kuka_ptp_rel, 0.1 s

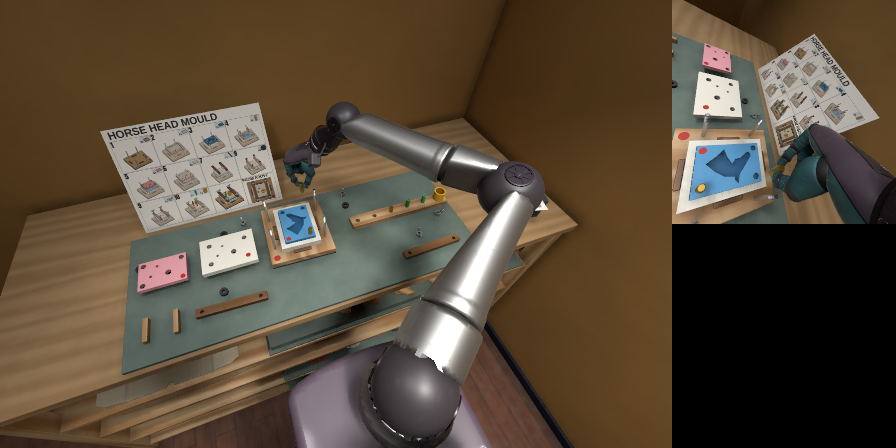R joints 53 75 89 87 -63 55 -21, 617 22 165, -1 0 -100, 63 77 -1, 1, tips 15 35 124, 16 58 125, 7 45 64, -10 42 58, -21 41 52. Torso joints 712. Base. Camera 15 129 751, 59 -20 -78, -32 -95 0

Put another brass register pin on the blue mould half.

PTP_REL {A1 -0.05, A2 1.02, A3 -0.89, A4 0.34, A5 -1.03, A6 -1.03, A7 0.07}
GRIP(0.3)
